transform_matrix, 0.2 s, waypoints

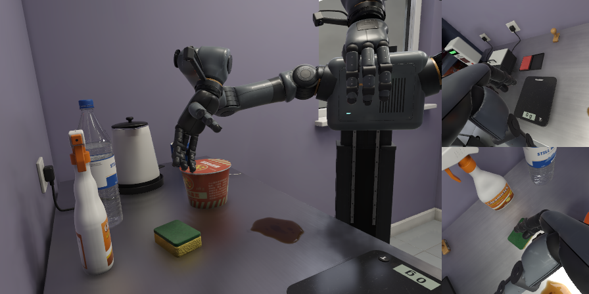R 653 -395 212, 69 45 -57, -4 -76 -65, 96, tips 17 -13 122, 29 106 123, 6 107 125, -18 107 121. L 600 -93 300, 0 0 -100, -100 0 0, 96, tips 17 13 122, 29 -106 123, 6 -107 125, -18 -107 121. Camera 1204 -143 339, -92 -33 -22, -33 94 -7
right matrix: 0.723 -0.041 0.690 0.653 -0.470 -0.761 0.447 -0.395 0.506 -0.648 -0.569 0.212; gripper: 0.096; thumb: 0.017 -0.013 0.122; index: 0.029 0.106 0.123; middle: 0.006 0.107 0.125; ring: -0.018 0.107 0.121
left matrix: 0.001 -1.000 0.000 0.600 -1.000 -0.001 0.001 -0.093 -0.001 0.000 -1.000 0.300; gripper: 0.096; thumb: 0.017 0.013 0.122; index: 0.029 -0.106 0.123; middle: 0.006 -0.107 0.125; ring: -0.018 -0.107 0.121

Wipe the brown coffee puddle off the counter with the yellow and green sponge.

right matrix: 0.821 0.139 0.554 0.657 -0.176 -0.861 0.477 -0.389 0.544 -0.489 -0.682 0.196
left matrix: 0.001 -1.000 0.000 0.599 -1.000 -0.001 0.000 -0.093 0.000 0.000 -1.000 0.300
